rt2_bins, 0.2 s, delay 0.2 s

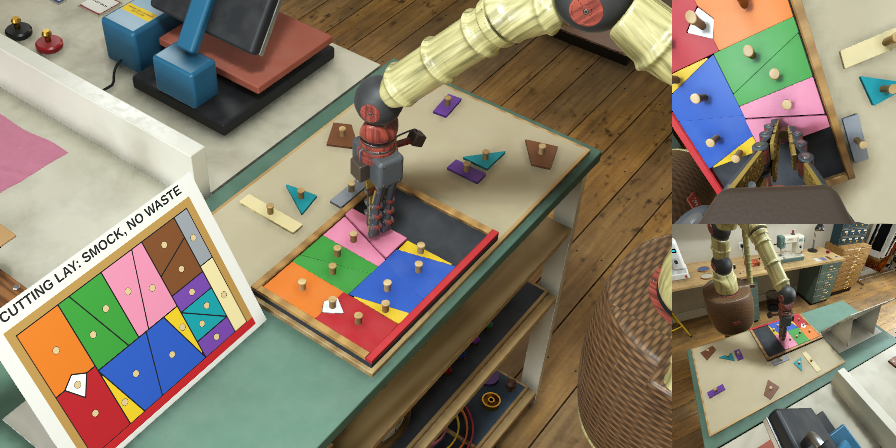R 579 206 61, 0 0 -100, 97 -26 0, 12. Base. Camera -300 1231 1354, 50 -52 -69, -73 -69 -1

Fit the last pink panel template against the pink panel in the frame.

0 128 128 126 128 128 128 255 128 128 128
